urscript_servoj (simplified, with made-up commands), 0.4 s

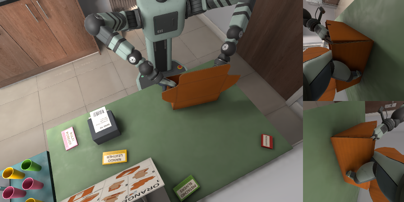R joints 133 35 37 109 8 -4 -111, 555 -101 30, 59 -2 -81, 4 100 0, 6, tips 13 30 103, 19 49 104, 3 49 103, -10 48 102. L joints 132 38 39 107 12 -9 -118, 555 119 22, 58 3 -81, 1 100 4, 5, tips 11 -28 105, 17 -44 106, 4 -45 104, -11 -45 102. Torso joints 516. Base. Camera 1024 -252 821, -51 5 -86, 24 97 -9
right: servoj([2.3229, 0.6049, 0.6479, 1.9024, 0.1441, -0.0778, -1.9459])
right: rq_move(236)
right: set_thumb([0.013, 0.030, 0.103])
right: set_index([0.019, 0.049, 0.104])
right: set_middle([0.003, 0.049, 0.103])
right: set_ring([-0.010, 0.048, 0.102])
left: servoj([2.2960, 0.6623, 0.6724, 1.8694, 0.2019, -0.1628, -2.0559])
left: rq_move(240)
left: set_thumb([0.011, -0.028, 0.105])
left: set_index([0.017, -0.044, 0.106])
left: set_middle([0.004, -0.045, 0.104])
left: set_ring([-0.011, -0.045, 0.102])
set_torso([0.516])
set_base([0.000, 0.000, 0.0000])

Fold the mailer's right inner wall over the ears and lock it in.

right: servoj([2.2748, 0.5932, 0.6366, 1.8886, 0.1169, -0.0631, -1.9712])
right: rq_move(255)
right: set_thumb([0.019, 0.065, 0.081])
right: set_index([0.017, 0.031, 0.095])
right: set_middle([0.004, 0.042, 0.099])
right: set_ring([-0.010, 0.044, 0.100])
left: servoj([2.2616, 0.6638, 0.6599, 1.8685, 0.1823, -0.1362, -2.0873])
left: rq_move(255)
left: set_thumb([0.014, -0.046, 0.099])
left: set_index([0.017, -0.034, 0.102])
left: set_middle([0.004, -0.043, 0.104])
left: set_ring([-0.010, -0.043, 0.101])
set_torso([0.515])
set_base([0.000, 0.000, 0.0005])
